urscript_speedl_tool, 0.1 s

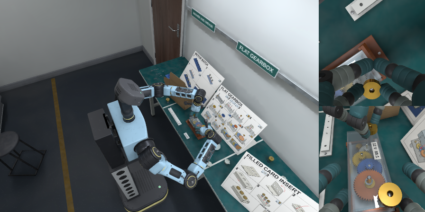R 251 1172 783, -21 58 79, 97 0 26, 72, tips 18 -44 131, 19 44 131, -19 33 132, -19 -35 133. L 205 1161 885, -13 99 2, 19 0 98, 0, tips 19 9 128, 19 -5 127, -19 -17 130, -19 17 131. Base. Camera 1259, -3 76 64, 100 4 0

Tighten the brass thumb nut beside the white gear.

speedl(in_tool([0.000, 0.000, 0.000, 0.00, 0.00, 0.00]), a=5) # right
rq_move(92) # right
set_thumb([0.000, 0.000, 0.000]) # right
set_index([0.000, 0.000, 0.000]) # right
set_middle([0.000, 0.000, 0.000]) # right
set_ring([0.000, 0.000, 0.000]) # right
speedl(in_tool([-0.003, 0.016, 0.000, -0.16, 0.00, 1.02]), a=5) # left
rq_move(255) # left
set_thumb([0.000, 0.000, 0.000]) # left
set_index([0.000, 0.000, 0.000]) # left
set_middle([0.000, 0.000, 0.000]) # left
set_ring([0.000, 0.000, 0.000]) # left
set_base([0.000, 0.000, 0.00])
